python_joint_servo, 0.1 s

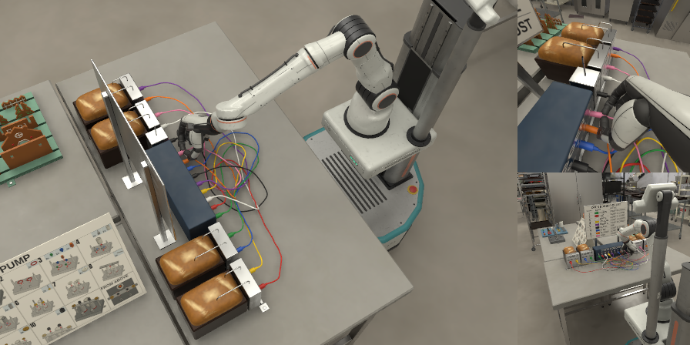R joints 4 21 95 -52 55 108, 735 -130 42, 45 15 -88, -6 -98 -20, 0, tips 22 55 154, 26 76 156, 9 64 89, -15 61 80, -31 60 73. Torso joints 351. Base. Camera 1070 799 1583, -29 -42 -86, -86 51 4
arm.servo_j([0.066, 0.373, 1.656, -0.903, 0.960, 1.888])
arm.gripper.move(0.000)
arm.move_thumb(0.022, 0.055, 0.154)
arm.move_index(0.026, 0.076, 0.156)
arm.move_middle(0.009, 0.064, 0.089)
arm.move_ring(-0.015, 0.061, 0.080)
arm.move_little(-0.031, 0.060, 0.073)
torso.move(0.351)
base.move(0.000, 0.000, 0.000)

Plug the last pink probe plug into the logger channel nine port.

arm.servo_j([0.062, 0.391, 1.628, -0.901, 0.967, 1.870])
arm.move_thumb(0.027, 0.069, 0.147)
arm.move_index(0.030, 0.062, 0.149)
arm.move_middle(0.009, 0.063, 0.089)
arm.move_ring(-0.015, 0.060, 0.080)
